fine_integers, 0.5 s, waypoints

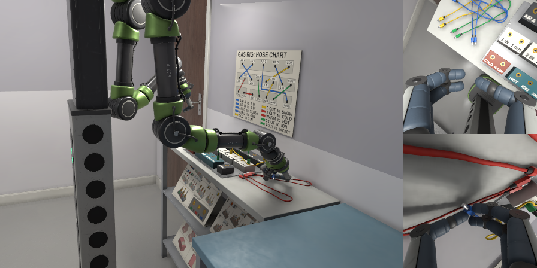R 571 -163 868, 41 58 -71, -57 77 30, 2, tips 0 -11 129, 12 12 131, -12 4 129. L 358 339 1060, 11 33 -94, 48 -84 -24, 16, tips 0 17 129, 12 -16 131, -12 -16 130. Base. Camera -215 -1118 1334, 41 88 -24, 91 -42 3
57144,-16328,86824,-6286,23799,6561,183,0,-1087,12929,1152,1202,13078,-1152,410,12934,35783,33891,106015,-27471,-6856,-2672,1584,0,1709,12930,1151,-1582,13052,-1152,-1587,13046,0,0,0

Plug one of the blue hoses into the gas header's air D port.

56970,-16593,87244,-6281,23786,6569,0,0,-933,12858,1151,803,12864,-1151,445,12956,35771,33887,106012,-27472,-6856,-2672,1577,0,1704,12935,1152,-1656,13025,-1151,-1579,13053,1,-6,0
